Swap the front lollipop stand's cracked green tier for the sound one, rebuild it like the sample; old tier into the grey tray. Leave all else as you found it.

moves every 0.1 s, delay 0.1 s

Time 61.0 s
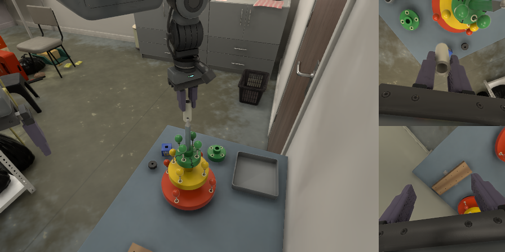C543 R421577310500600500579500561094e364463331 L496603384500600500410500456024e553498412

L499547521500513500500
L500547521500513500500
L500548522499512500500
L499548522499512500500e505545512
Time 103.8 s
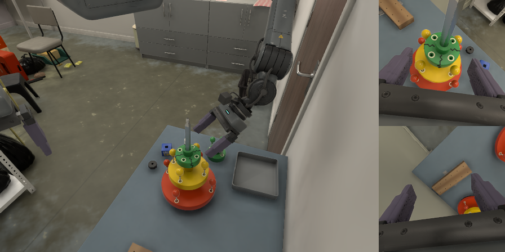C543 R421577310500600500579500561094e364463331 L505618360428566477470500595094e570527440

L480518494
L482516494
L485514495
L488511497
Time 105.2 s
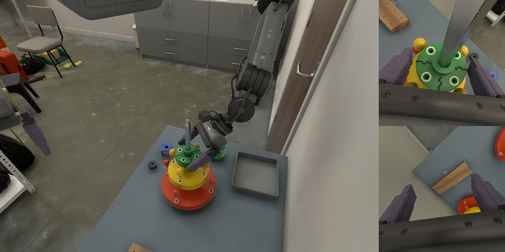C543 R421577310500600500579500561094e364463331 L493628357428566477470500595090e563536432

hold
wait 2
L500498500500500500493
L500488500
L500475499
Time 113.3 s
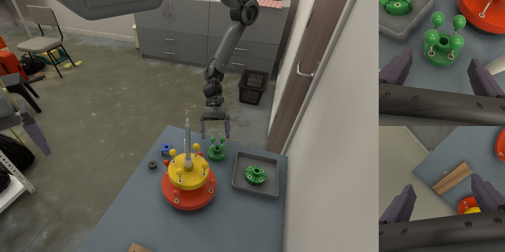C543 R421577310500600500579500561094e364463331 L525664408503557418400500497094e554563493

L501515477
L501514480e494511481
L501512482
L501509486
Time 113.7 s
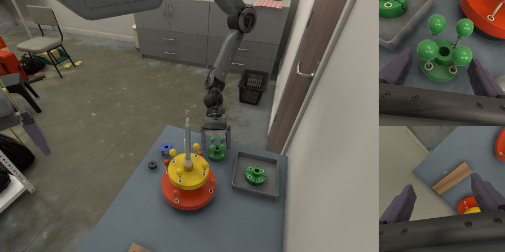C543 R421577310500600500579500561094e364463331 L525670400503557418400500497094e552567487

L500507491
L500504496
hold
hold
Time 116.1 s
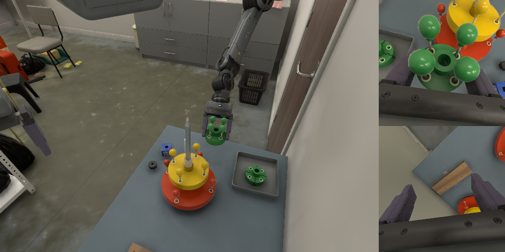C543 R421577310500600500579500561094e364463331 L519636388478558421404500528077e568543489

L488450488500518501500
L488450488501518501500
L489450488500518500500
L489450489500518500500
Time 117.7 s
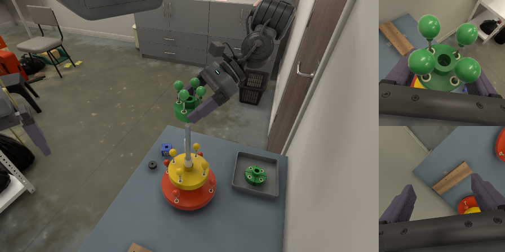C543 R421577310500600500579500561094e365463331 L494585358422557474468500595077e573521445

L500500500
hold
hold
L500505499
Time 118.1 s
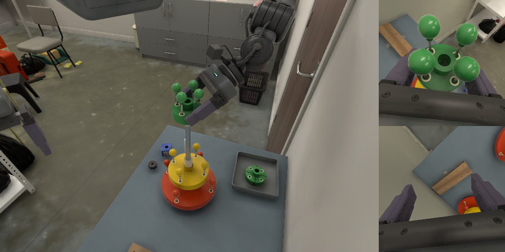C543 R421577310500600500579500561094e364463331 L493585357422557475469500595077e573521444

L500511499
L500513500
L500513501
L501513500
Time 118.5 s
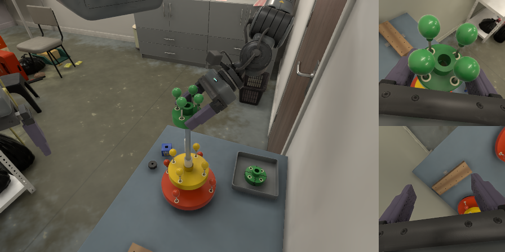C543 R421577310500600500579500561094e364463331 L493589357422557475469500595077e572523443

L500514500
L500518500
L500524500
L500531500
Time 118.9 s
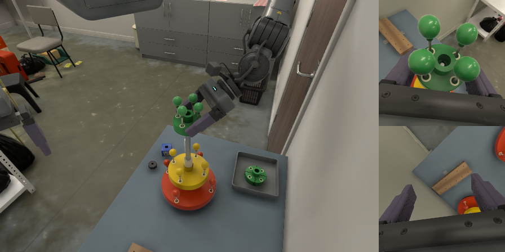C543 R421577310500600500579500561094e364463331 L493596357422557475469500595077e571526442

L500536500
L500537500
L500537500
L500536500
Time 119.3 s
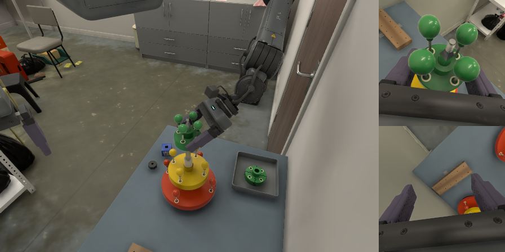C543 R421577310500600500579500561094e364463331 L493613357422557475469500595077e566535439

L500533500
L500524500
L500515500
L500510500
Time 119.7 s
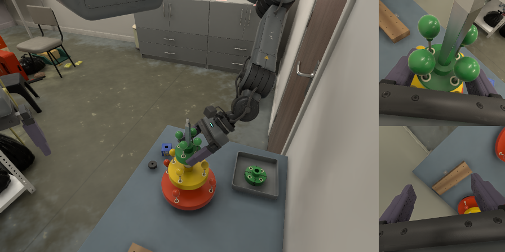C543 R421577310500600500579500561094e364463331 L493625357422557475469500595077e563540437

L500507500
L500504500
hold
hold
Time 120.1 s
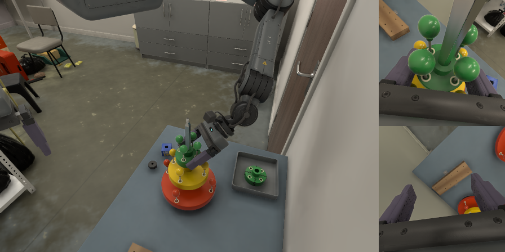C543 R421577310500600500579500561094e364463331 L493628357422557475469500595077e562542436

L500501500500500500517
hold
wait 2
L500500500
hold
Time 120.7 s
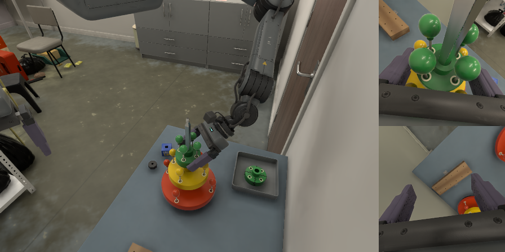C543 R421577310500600500579500561094e364463331 L493628357422557475469500595094e562542436

L506496502
L516489505
L527480508
L536474511
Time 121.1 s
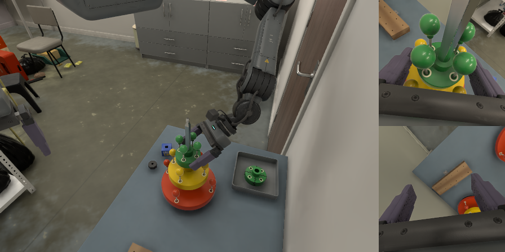C543 R421577310500600500579500561094e364463331 L496626358422557475469500595094e564540438

L534477513501498499500
L524486513501495497500
L512497512502491495500
L502506510503486493500
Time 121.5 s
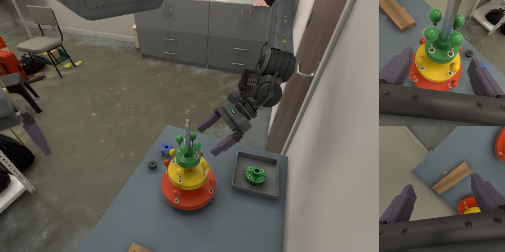C543 R421577310500600500579500561094e364463331 L510617363425559472465500594094e571532447

L497512510504484492500
L495514511505484493500e503502517
L496514511505484493500
L496513511505484493500
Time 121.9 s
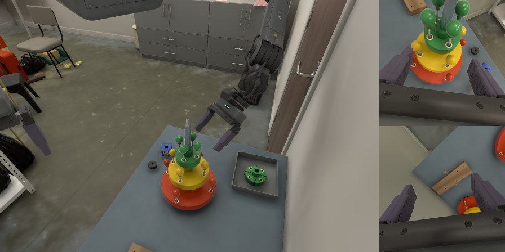C543 R421577310500600500579500561094e364463331 L509621368439569460445500584094e573533456

L495514512506484493500
L495513512506483493500
L496513513507483494500
L497513513507484494500
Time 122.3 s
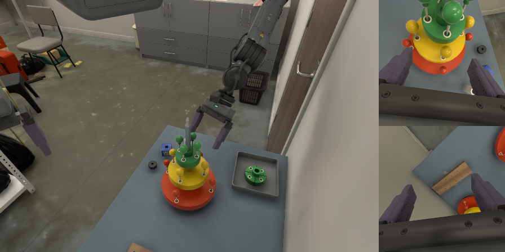C543 R421577310500600500579500561094e364463331 L507627373458578454426500567094e573536461

L496514513507484495500
L495513513508484495500
L495513514508484496500
L496513513508484496500
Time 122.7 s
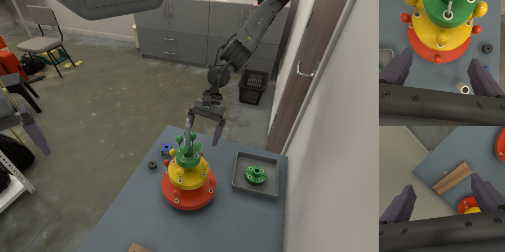C543 R421577310500600500579500561094e364463331 L506633379476586455411500546094e571540460

L496514515509484497500
L495512514509484497500
L494512514509484498500
L494513514509484498500
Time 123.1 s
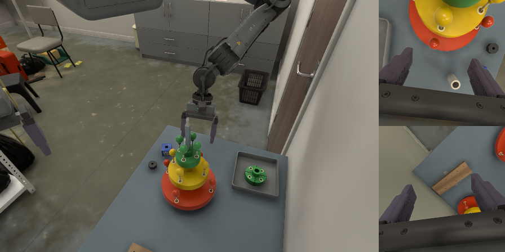C543 R421577310500600500579500561094e364463331 L504639385491592463403500523094e568546455

L495514515509484499500
L495512515509483500500
L494512516509483500500
L493513515509484500500
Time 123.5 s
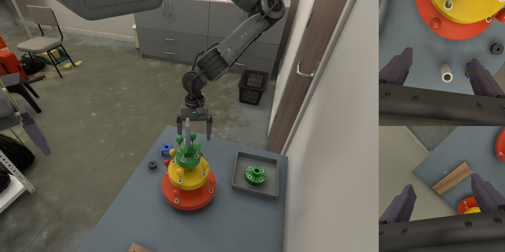C543 R421577310500600500579500561094e364463331 L501644392500597474400500498094e562552450

L493513515509484501500
L493512515509483502500
L493512516509484502500
L493511515508485503500
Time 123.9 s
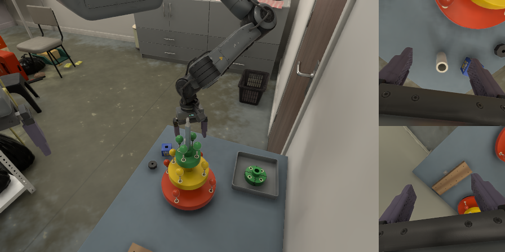C543 R421577310500600500579500561094e364463331 L498651399503599490405500470094e555560446

L493510512507486503500
L495507509505490502500
L497504505503495501500
hold
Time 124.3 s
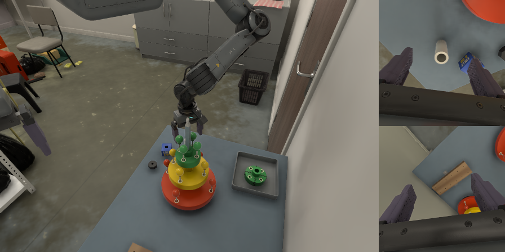C543 R421577310500600500579500561094e364463331 L495654404501600499411500454094e553563447

L500500500501499500500
hold
L500500500
L500506501500500500460
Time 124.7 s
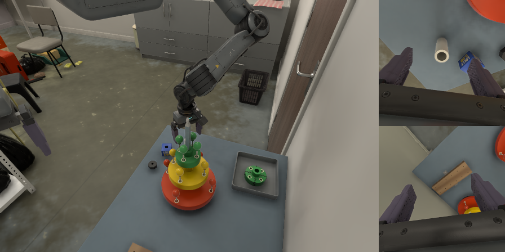C543 R421577310500600500579500561094e364463331 L495655404500600500412500452094e552563446

L500517501500500500460
L500522500499501500460
L500519500
L501512500500500500460
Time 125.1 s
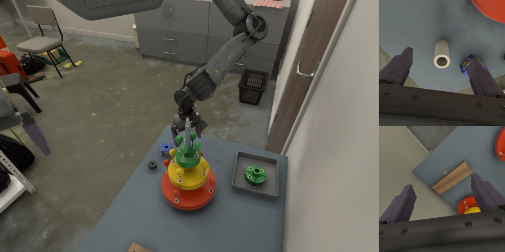C543 R421577310500600500579500561094e364463331 L495661405500600500412500453086e551565447

L500505500500499500471
hold
hold
hold
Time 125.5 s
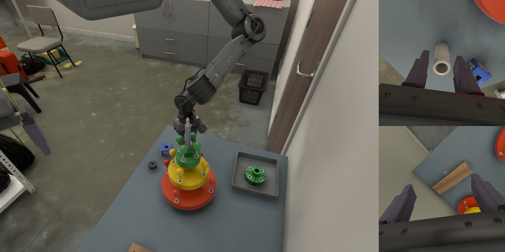C543 R421577310500600500579500561094e364463331 L495664405500600500412500452042e550566447

hold
hold
L500500500500501500476
hold
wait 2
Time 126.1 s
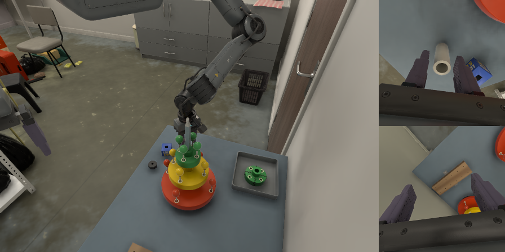C543 R421577310500600500579500561094e364463331 L495664405500600500412500453042e550566447

hold
hold
hold
L500500500500499500493
L500493500
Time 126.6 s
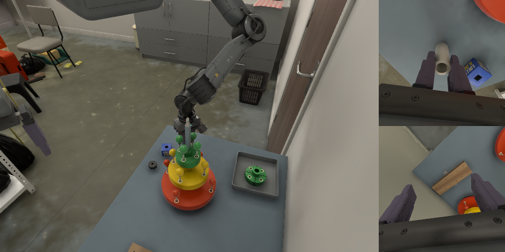C543 R421577310500600500579500561094e364463331 L495664405500600500412500453025e550566447

L500480500
L501467498500499500500e508489494
L502458496500497500500e512480485
L504455492501492500500e514470474
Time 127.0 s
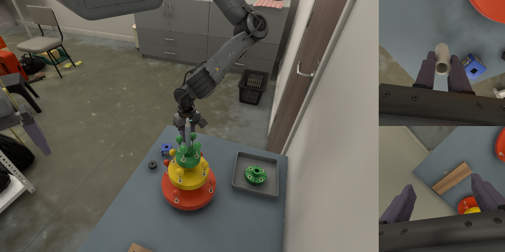C543 R421577310500600500579500561094e364463331 L495655404500600499412500452025e552563447

L505457487501487500500e513462467
L507460483501484500500e511459467
L508464482501482500500e509459472
L507466482500481500500e507460476
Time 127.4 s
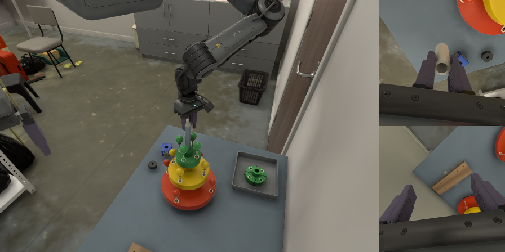C543 R421577310500600500579500561094e364463331 L497637399500600500422500437025e558548434

L507467481500482500500e505461479
L507467481501482500500e504460481
L508467481500481500500e502457483
L507467481500481500500e502455486
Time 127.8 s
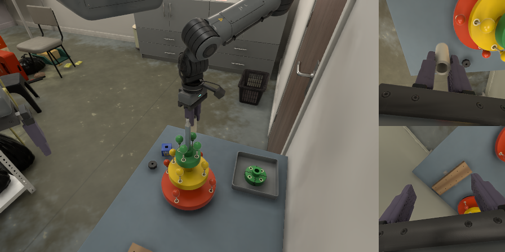C543 R421577310500600500579500561094e364463331 L501622391500600500443500418025e561530425

L507467482500482500500e501455489
L507467482500482500500e498458491
L507467482501481500500e497457493
L508467480500481500500e494456494
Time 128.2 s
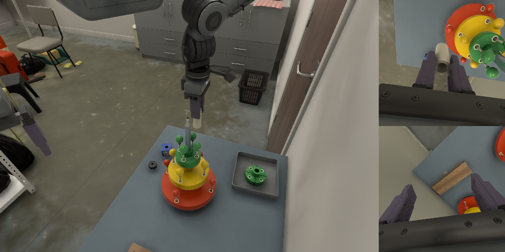C543 R421577310500600500579500561094e365463331 L504607383500600500469500405025e561511420

L508467482500482500500e495463498
L507466481500482500500e494466499
L506468481500482500500e494471500
L504470481500481500500e494475500
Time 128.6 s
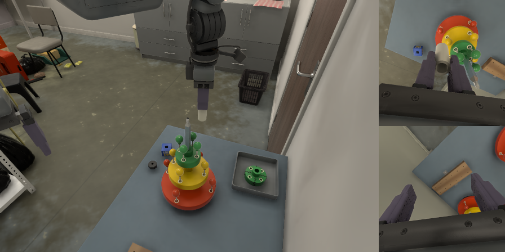C543 R421577310500600500579500561094e364463331 L508590374501600500500500400025e557491418

L500473482500481500500e489473497
L494477482500482500500e487480493
L488482482500482500500e486491489
L483488482500482500500e483493486
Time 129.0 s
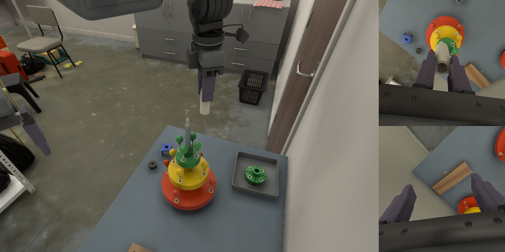C543 R421577310500600500579500561094e364463331 L507580366500600500526500403025e553483417

L479493483500483500500e478490484
L479496486500486500500e480493485
L483498490500490500500
L489500495500494500500
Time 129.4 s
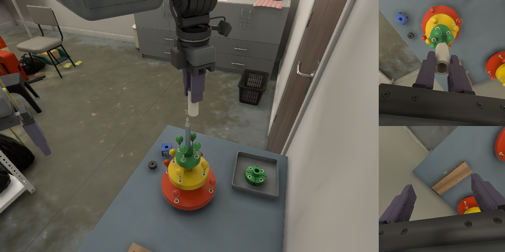C543 R421577310500600500579500561094e364463331 L499576359500600500549500413025e545480410

hold
hold
hold
hold
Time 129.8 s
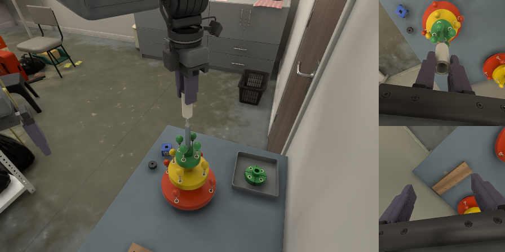C543 R421577310500600500579500561094e364463331 L496576358500600500554500416025e543480408

L500505500
L501511500
L501513499
L501512499
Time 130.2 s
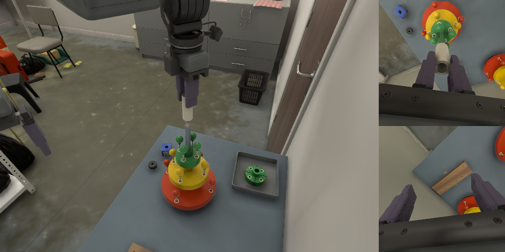C543 R421577310500600500579500561094e364463331 L496580358500600500553500415025e543483407

L500512500
L500513500
L500516500
L500521500
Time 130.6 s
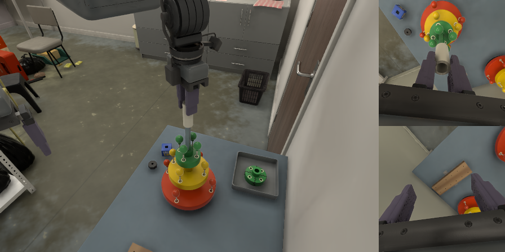C543 R421577310500600500579500561094e364463331 L496586358500600501554500416025e543487406

L500528500
L500534500e498518494
L500534500e497518494
L500530500e498519495
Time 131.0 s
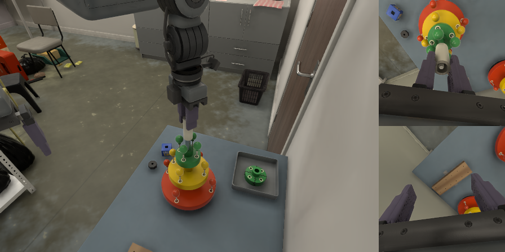C543 R421577310500600500579500561094e364463331 L496598358500600501553500416024e542493404

L500522500e499514497
L500514500e499509498
L500509500e500506499
L500507500e499503499
